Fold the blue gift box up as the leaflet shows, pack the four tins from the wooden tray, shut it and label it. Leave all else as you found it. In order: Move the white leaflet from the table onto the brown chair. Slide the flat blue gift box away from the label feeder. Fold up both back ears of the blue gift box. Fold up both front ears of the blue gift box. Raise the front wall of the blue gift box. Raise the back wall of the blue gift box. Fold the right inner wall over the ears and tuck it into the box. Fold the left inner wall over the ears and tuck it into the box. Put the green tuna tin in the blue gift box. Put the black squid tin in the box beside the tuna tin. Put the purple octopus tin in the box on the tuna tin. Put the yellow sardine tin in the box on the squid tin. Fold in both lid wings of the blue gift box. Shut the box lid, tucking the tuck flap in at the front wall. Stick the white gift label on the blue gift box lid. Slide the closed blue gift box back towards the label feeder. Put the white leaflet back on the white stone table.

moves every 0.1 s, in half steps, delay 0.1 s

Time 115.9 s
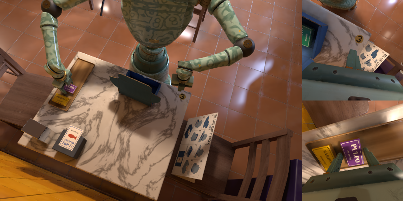C566 R395772382500600500536500593056e391684447 L559747371510599499598490485000e620675395

R498500501500500500460
R498500501500500500490
R500500500500500500490
R501500502500500500490
R501496502
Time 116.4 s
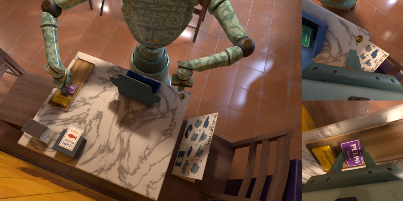C566 R395772382500600500536500593053e391684447 L559747371510599499598490485000e620675395

R501466502
R505432504
R523416510500508500500
R540418519500518500500
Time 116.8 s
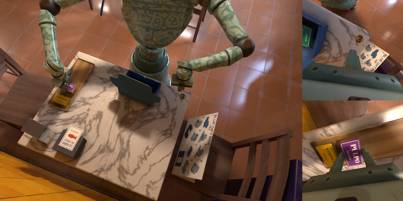C566 R396763383500600500537500593053e388679450 L559747371510599499598490485000e620675395

R560436529502528499500
R575460535500536497500
R583480539500538497500
R587492541502538499500
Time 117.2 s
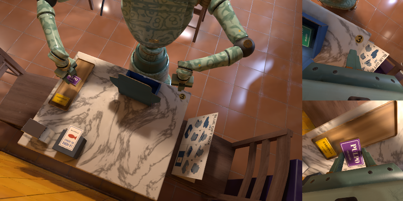C566 R409751389500600499556501583053e386674455 L559747371510599499598490485000e620675395

R587498541502540499500
R587498541502540499500
R587496541502538499500
R588498538502538499500
